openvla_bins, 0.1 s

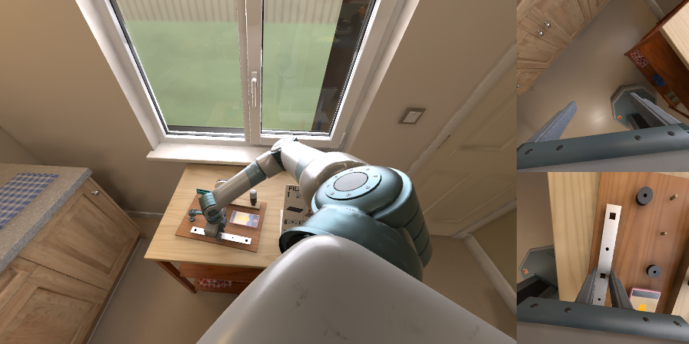R -177 297 882, 0 68 73, 20 -71 67, 28. L -528 480 391, 0 69 73, 63 -57 53, 128. Base. Head -51 47. Camera 1670, 0 -69 -73

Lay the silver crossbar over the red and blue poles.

128 120 120 128 128 128 0 128 128 128 128 128 128 255 128 128 128 128 128
